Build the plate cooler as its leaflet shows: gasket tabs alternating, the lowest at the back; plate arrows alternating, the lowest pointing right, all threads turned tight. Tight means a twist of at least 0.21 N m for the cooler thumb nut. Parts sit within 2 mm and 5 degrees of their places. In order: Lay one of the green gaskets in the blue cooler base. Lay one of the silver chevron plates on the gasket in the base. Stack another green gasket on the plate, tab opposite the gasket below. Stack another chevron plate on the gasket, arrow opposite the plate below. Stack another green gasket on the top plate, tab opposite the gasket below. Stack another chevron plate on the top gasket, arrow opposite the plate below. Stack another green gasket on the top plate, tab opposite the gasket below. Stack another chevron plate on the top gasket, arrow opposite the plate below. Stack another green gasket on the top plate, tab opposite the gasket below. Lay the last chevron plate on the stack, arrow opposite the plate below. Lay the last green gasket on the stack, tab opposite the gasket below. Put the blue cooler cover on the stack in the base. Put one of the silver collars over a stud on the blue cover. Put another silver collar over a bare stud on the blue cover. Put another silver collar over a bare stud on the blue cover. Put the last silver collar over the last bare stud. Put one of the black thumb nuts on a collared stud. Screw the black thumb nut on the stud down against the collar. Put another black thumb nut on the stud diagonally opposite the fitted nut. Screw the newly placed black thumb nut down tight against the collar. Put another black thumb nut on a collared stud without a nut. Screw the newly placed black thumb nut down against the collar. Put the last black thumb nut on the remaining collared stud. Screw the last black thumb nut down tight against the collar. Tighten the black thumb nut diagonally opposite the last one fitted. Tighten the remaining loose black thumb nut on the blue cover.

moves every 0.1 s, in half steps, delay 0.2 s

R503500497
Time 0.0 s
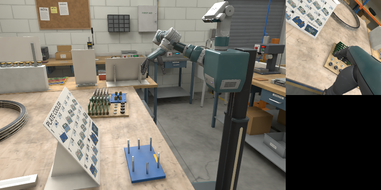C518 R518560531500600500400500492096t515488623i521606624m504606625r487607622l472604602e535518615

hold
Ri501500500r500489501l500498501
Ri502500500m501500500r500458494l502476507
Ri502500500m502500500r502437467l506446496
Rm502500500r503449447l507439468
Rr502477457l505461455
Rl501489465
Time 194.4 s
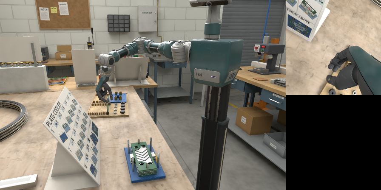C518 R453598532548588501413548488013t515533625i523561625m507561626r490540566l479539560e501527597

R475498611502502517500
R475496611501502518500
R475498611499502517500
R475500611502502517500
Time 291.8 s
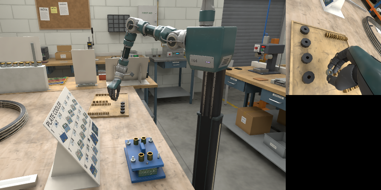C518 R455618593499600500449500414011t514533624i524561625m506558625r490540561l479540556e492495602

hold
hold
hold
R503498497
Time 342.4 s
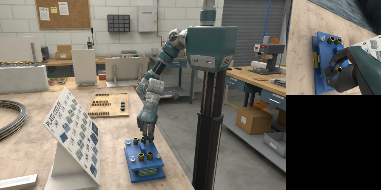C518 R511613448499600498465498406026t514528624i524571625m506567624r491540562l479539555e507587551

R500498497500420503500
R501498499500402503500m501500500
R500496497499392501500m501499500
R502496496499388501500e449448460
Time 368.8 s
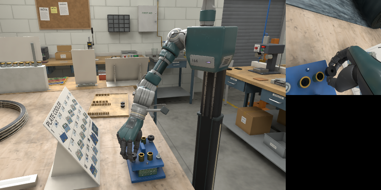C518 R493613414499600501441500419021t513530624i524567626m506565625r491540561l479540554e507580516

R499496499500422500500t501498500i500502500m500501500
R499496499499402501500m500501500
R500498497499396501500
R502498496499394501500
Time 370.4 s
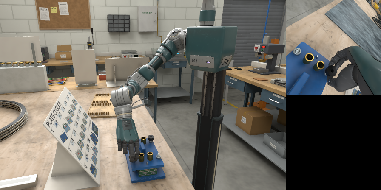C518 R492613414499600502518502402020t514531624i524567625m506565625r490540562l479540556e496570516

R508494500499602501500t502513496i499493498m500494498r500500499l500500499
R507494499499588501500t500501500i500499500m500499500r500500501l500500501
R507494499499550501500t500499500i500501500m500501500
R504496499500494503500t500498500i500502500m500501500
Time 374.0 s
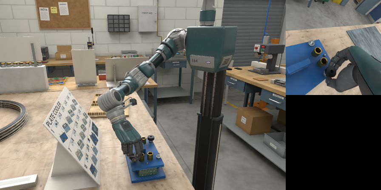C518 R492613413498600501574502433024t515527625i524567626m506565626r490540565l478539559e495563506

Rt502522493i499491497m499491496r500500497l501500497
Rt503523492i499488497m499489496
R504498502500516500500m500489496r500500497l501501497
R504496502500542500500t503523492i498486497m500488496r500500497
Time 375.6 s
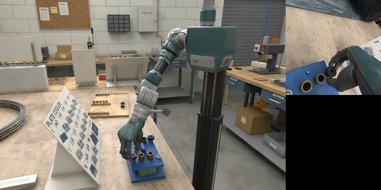C518 R493612414499600500436500423024t513529624i524568626m506567626r491541558l478541552e508580515

R500498500500400500500t500497500i500503500m500503499
R500496497499398499500m501503499
R500496497497400500500t500498500i500501500
R500498497499398501500t501498500i500498500r500500502l501500502
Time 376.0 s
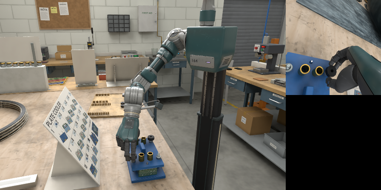C518 R493613414498600502492502400029t514526624i524572626m506569625r491541558l478540553e499575518

R501500499500400500500t501503500i499496499m500498500r499499508l501499507
R503498497499410499500t501505500i499493499m500496500
R503498500499428499500i500494500m500496500
R504498502500478500500t500499500i500499500m500496500
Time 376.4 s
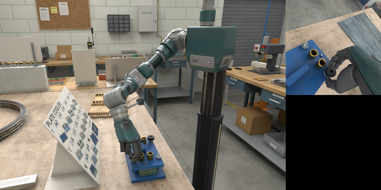C518 R492613414498600501559502419028t515526624i524569625m507569625r490540563l479539557e494565512

R503498503500532500500t500504499i500499500m500499500
R503498506500572500500t501515496i499495498m499496498r500501498l500500498
R504498504500592500500t503523492i499491497m499492496r500500497
R504498502500600500500t504524491i498487496m499488495l501500497e515546549
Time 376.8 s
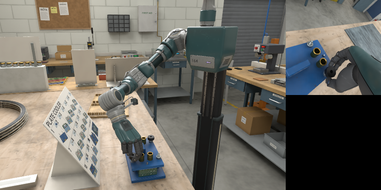C518 R492613413499600501562501422024t514528624i524568626m507566625r490540566l479539560e494563508

R506498500500602500500t504522492i498486496r500500497
R507498499500604500500r500500497l501501497
R508498500500606500500
R508498500499600501500t502511497i499493498m500494498r500500499l500500499
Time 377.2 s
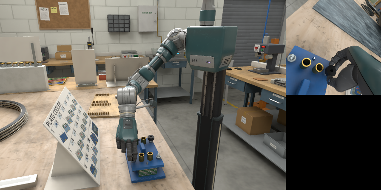C518 R492613414499600501496501400020t514531624i524568625m506565624r490540562l479539556e496572518

R507498499499586501500t500501500i500501500m500501500r500500502l500499502
Rt500499500r500500502l500500502
R504498499501488501500t500499500i500502500m500502500l500500501
R501498499501440501500t501499500i500502500m500502500
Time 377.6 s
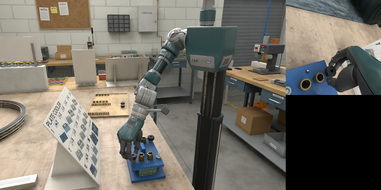C518 R493612414499600500437500422023t513529624i524568625m506567625r490540562l479539556e506579516

R499498499501410501500i500502500
R499498499499398501500i500501500
R499498499499398501500i500499500m500499500
R500498497500398500500
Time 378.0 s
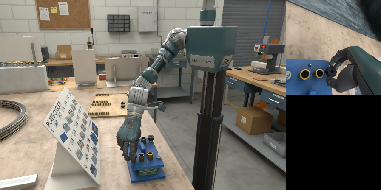C518 R493613414498600502477501403027t514528624i524571625m506569625r490540562l479539556e501577518

R500496497500398500500t500500499
R503498497499400499500t501502500i500497500m501498500r500500504l500500503
R504498499499412499500i500495500m501496500
R506498500499436499500i499500500
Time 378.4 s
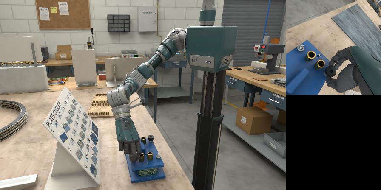C518 R492613414498600501548502412026t514528624i524570625m506568625r490540563l479539557e494567514

R504498502500490500500t500505499i499498499m500499499r500501500
R503498503500542500500t500515496i499494498m499495498r500500497l501500498
R501498504500578500500t501524491i499488497m499491496
R503498503500594500500t503523492m499490496r500500497l501500497e505546558
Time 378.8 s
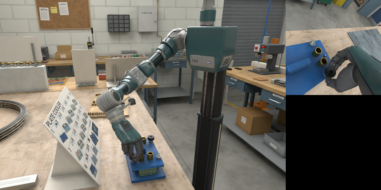C518 R492613413499600501570502428024t515528624i523568625m507566625r490540566l478539559e494561505

R506498500500600500500t505522492i498486496m500489496r500500497l501500497
R507498499500602500500i498485496r500500497e529546528
R507498499500604500500r500500497l500500498
R508498500500606500500t505520493i498488497m500491497l500500498
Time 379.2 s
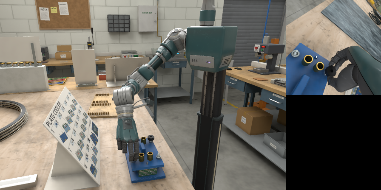C518 R492613414499600501511501401020t513531623i524568625m506565624r490540562l479539556e495570517

R508500500500596500500t502509498i499495499m500496499r500500499l500500499
R507500499501580501500t501500500i500501500m499500500r500500502l500500501
R506500500501534501500t500499500i500501500m500501500r500500502
R503500500501478501500t501499500i500502500m500502500
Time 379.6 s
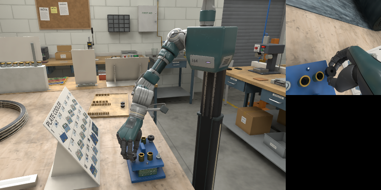C518 R493612414499600500444500417021t512531624i524567625m506565625r490540560l479539554e504579517

R500500500501430501500t501499500i500502500m500502500
R500498500501406501500t501498500i500502500
R501496499500398500500m500502500
R500496497500398500500i500499500m501501499
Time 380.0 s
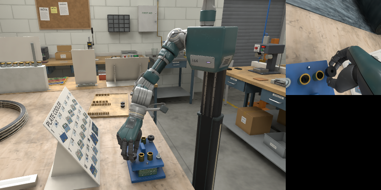C518 R493613414498600501463501407026t513528624i524570625m506568625r490540561l479539555e504578517

R500498497499398501500t500498500r500500501l501500501
R499498499499398499500t501498500m501500500r500500502l500500502
R501500499499402499500t502503501i499496500m500497501r500500504l500500504
R504498499499414499500i499499500
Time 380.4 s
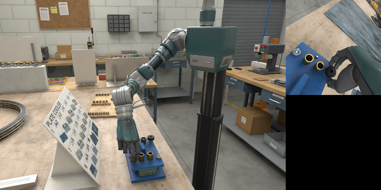C518 R492613414498600501534502406028t513526624i524570625m506569624r490540562l479539556e494569516

R506498500500444500500m500496501
R504496502500500500500t501503499i500497500m500499500
R503498503500550500500t501512496i499493498m500496498r500501499l500500499
R504498504500582500500t501516495i499491498m499495497r500500497l501500497
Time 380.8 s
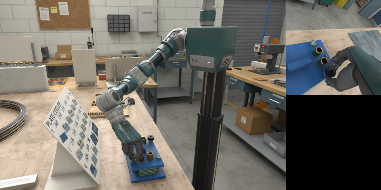C518 R492613413498600501575502434024t515528625i524569626m507566626r490540566l479539559e495561505

R506498503500596500500t502514496e507544557
R506498500500600500500t503516495i499490497m499492497r500500497
R506498500499602499500t504519493i498488496m500490496r500500497l500500498
R506498500500602500500t505522492i498487496m500489496l500500498e544546506
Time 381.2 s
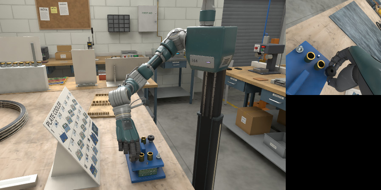C518 R492613414498600501526502403021t514531624i524567625m506566625r491540563l479539557e494568516

R507498499500604500500t504518494i499490497m500492497
R507498499500594500500t501507498i500496499m500497499r500500501l501500500
R507498499499578501500t499499500i500501500m500501500l500500502
R506498500500548503500t500499500m500502500
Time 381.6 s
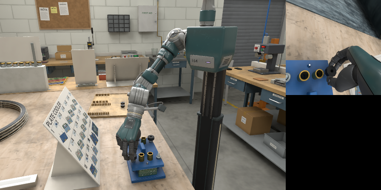C518 R493613414499600501455501410020t514531624i524567625m506565624r491540560l479539555e502577518

Rt501498500i500502500m500502500l500500501
Rt501498500i500502500m500502500
Ri500502500
hold
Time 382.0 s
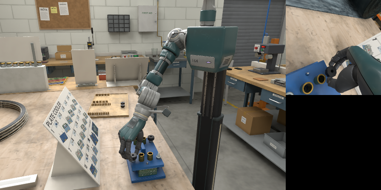C518 R493612414498600500432499426025t513528624i524569625m506568625r491540562l479539556e509580514

Rt501497500i500499500r500500502l500500501
Ri500499500l500500502
hold
R501500501t501499500r499500502l500500502
Rm500501500
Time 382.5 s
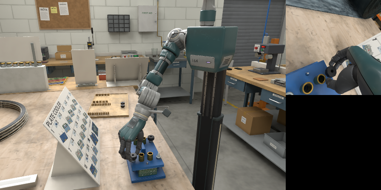C518 R493612414498600501432499426030t514525624i524570625m506569625r491540564l479539558e509580514

Rr500500502
hold
R503498500500488500500
R500498500500464500500
R499498499500436500500
R499498499500412500500
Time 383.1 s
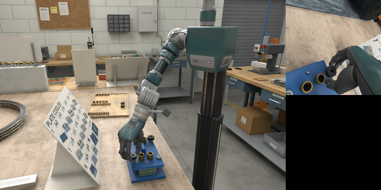C518 R493613414498600501437500422030t515524624i524570625m506570625r490540566l479539559e508580514

R499496499500400500500
R499496499500398500500
R500498497499398499500
R503498497499398499500
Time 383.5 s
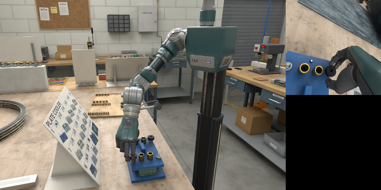C518 R492613414498600502494502400031t515524624i524570625m506570625r490540566l479539559e499575518

R503498497497402500500t500501500i500497500m500498500
R504496499497412500500t500504500i500499500m500496500
R506498500499432499500
R504498502500484500500m500496501
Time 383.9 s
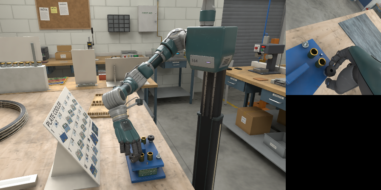C518 R492613413498600501560502420030t515525624i524570626m506569625r490540566l479539559e494565511

R503498503500538500500t500503500m500496500
R501498504500576500500i499498499m500499499
R503498503500594500500t502510498i499494499m500496498r500501498l500500498
R504500502500600500500t503517495i499490498m500491496r500500497e513544549
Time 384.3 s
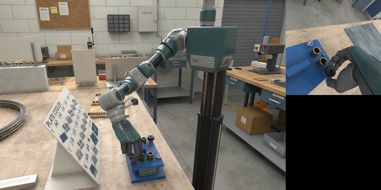C518 R492613413498600501561501421025t514528624i524570625m506566626r490540566l479539559e494563508

R504498502500602500500t503522492i498486497m500487495l501500497
R506500500500604500500r500500497
R506500500500606500500
R506500500499598501500t502510497i499494498m499495498r500500499
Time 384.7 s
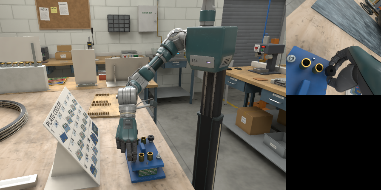C518 R492613414499600502494502400021t514531624i524569625m506565625r491540563l479539557e496572518

R506500500499584501500t501500500i500501500m500501500r500500502l499500501
R503500500501540501500t501499500i500502500m500502500r500500502
R501500499501484501500t501499500i500503500m500502500
R500498500501436501500t501499500m500502500
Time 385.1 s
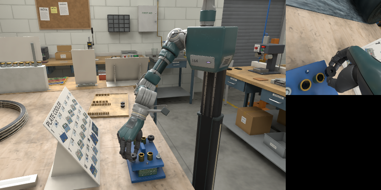C518 R493613414499600500436500423023t513529624i524569625m506566625r491540563l479539556e506579515

R500498500501408501500
R499498499499396501500i500499500
R500496497497396500500t500499500m500501500l501500501
R500496497499398499500t500497500m500501500r500500501
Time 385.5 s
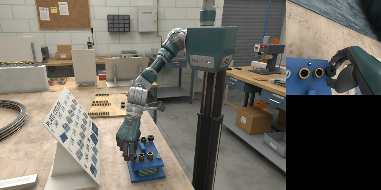C518 R492613414498600502478502402027t515528624i524571625m506568625r491540564l478539557e500576518

R503496497500398500500m500501500r500500502l500500502
R503498497500402500500t501502501m500496500l500500502
R504498499499412499500
R504498499499440499500m500496500
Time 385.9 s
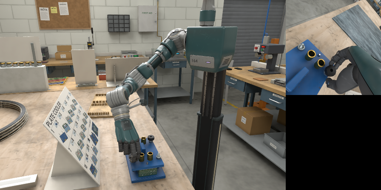C518 R492613414498600501549502413030t514525624i524570625m506569625r491540565l479539558e493566514

R504498502500494500500t500502499i500498500m500499500
R503498503500546500500t501510497i499494499m500497498r499500498l500500498
R503498506500582500500t501515495i499492498m500494497r500500497
R504498504500596500500l501500497e507548560
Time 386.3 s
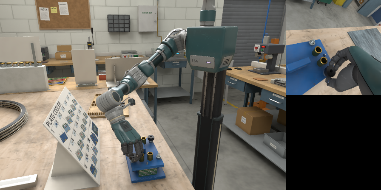C518 R492613413498600501569502428024t515528624i524569625m506565625r491540566l479539559e494561505

R504496502500602500500t502514496i499492498m500492497r500500497
R506496500499602501500t503517494i498489497m499490496r500500497l501501498
R506498500499604501500t504519493i498488497m499489496l500500498
R506498500499604501500t503517495i499490498m499491497r500500498l500500498
